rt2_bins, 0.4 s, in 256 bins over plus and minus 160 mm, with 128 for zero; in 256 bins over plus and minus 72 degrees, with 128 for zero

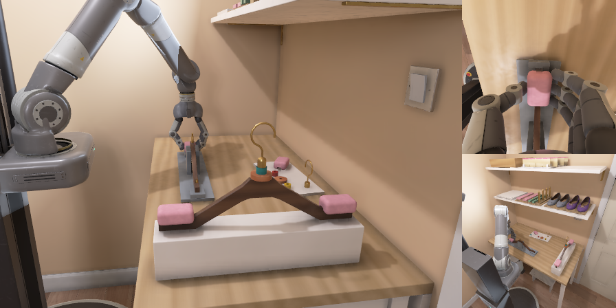R 498 329 57, 3 0 -100, 99 -10 3, 39, tips 0 -32 174, 30 31 177, 0 31 177, -30 31 177. Base. Camera 292 -1016 470, 26 91 -32, 96 -26 2

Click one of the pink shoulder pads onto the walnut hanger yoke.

0 127 128 117 128 128 128 215 128 128 128 128 128 128 128 128 128 128 128 128 128 128 128
